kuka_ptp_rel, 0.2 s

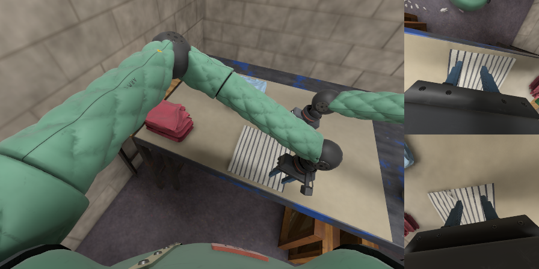R joints 94 72 -121 117 84 -50 -111, 639 -394 896, 12 25 -96, -40 -87 -28, 42. L joints 87 -13 -113 104 83 -85 95, 421 -292 894, 11 25 -96, 40 87 28, 43. Torso joints 769. Base. Head 0 52. Camera 138 -9 1521, 62 0 -79, 0 -100 -1

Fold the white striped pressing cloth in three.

R: PTP_REL {A1 0.34, A2 -0.50, A3 -0.73, A4 -0.26, A5 -2.16, A6 -4.55, A7 1.56}
R: GRIP(44.4)
L: PTP_REL {A1 -1.78, A2 0.80, A3 0.98, A4 0.08, A5 -2.05, A6 3.51, A7 -0.24}
L: GRIP(44.7)
